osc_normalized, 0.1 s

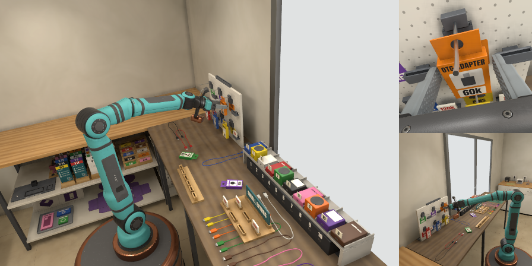R 740 186 1062, 94 -3 -35, -3 -100 1, 66. Camera 97 -1264 1759, 28 83 -48, 92 -37 -11

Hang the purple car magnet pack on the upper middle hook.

[-0.037, 0.004, 0.016, 0.000, 0.000, 0.000, -0.20]
